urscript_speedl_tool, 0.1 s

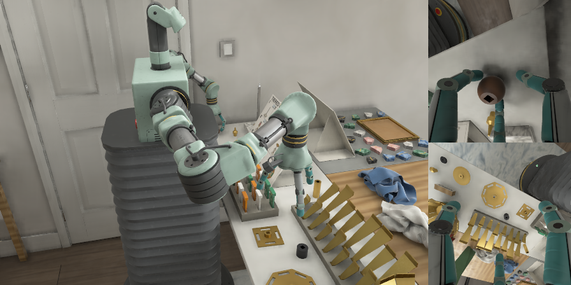R 186 596 795, 0 100 0, -14 0 99, 142, tips 0 -82 147, 71 41 147, -71 41 147. L -24 945 1854, 5 99 -13, -36 14 92, 66, tips 0 41 147, 35 -21 146, -35 -21 147. Base. Camera 969, -1 49 87, 100 3 0

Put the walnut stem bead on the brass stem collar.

speedl(in_tool([0.000, 0.000, 0.000, 0.00, 0.00, 0.00]), a=5) # right
rq_move(0) # right
set_thumb([0.000, 0.000, 0.000]) # right
set_index([0.000, 0.000, 0.000]) # right
set_middle([0.000, 0.000, 0.000]) # right
speedl(in_tool([0.000, 0.000, 0.000, 0.00, 0.00, 0.00]), a=5) # left
rq_move(152) # left
set_thumb([0.000, -0.025, 0.000]) # left
set_index([-0.021, 0.011, 0.000]) # left
set_middle([0.019, 0.015, 0.000]) # left
set_base([0.000, 0.000, 0.00])
